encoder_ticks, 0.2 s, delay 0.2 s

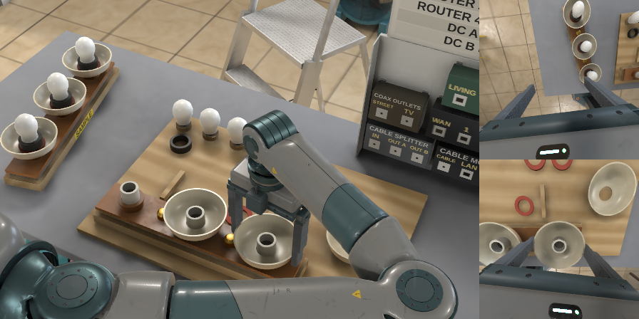R joints 88 68 -80 130 -86 96 -108, 450 -344 959, 0 0 -100, -18 -98 0, 120. L joints -28 135 36 90 129 -89 25, 564 409 1205, 0 0 -100, 0 -100 0, 128. Torso joints 666. Base. Camera -264 -633 1917, 65 31 -70, 43 -90 -1
3047,2819,1135,3524,1072,3145,823,120,1728,3586,2462,3071,3512,1032,2331,128,666,0,0,2048

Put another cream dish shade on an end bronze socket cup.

3051,2817,1137,3521,1078,3150,822,128,1727,3586,2461,3071,3512,1032,2330,128,666,0,0,2048
